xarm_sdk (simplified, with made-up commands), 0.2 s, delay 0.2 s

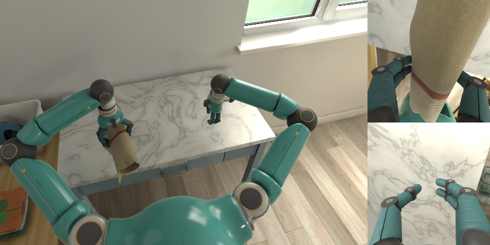R 540 -246 953, 26 1 -97, -97 -4 -26, 28, tips 0 -23 146, 12 22 147, -12 22 147. L 452 151 1010, 0 0 -100, 30 -95 0, 65, tips 0 43 146, 12 -37 146, -12 -40 147. Base. Camera -170 28 1748, 65 -14 -75, -21 -98 0
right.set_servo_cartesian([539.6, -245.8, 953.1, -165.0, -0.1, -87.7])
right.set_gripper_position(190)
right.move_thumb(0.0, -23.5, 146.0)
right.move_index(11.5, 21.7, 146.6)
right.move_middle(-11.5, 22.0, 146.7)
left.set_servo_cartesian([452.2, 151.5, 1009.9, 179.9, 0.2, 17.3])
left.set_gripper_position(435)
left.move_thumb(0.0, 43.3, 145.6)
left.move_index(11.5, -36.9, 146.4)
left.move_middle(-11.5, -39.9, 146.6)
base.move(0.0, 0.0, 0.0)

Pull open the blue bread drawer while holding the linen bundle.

right.set_servo_cartesian([539.3, -246.1, 953.0, -165.0, -0.1, -87.7])
right.move_thumb(0.0, -24.3, 145.8)
right.move_index(11.5, 22.5, 146.6)
right.move_middle(-11.5, 21.9, 146.8)
left.set_servo_cartesian([451.7, 150.9, 1010.7, 179.9, 0.2, 17.3])
left.set_gripper_position(335)
left.move_thumb(0.0, 32.2, 144.6)
left.move_index(11.5, -27.9, 145.4)
left.move_middle(-11.5, -29.5, 145.4)
base.move(-6.5, -2.3, 0.0)
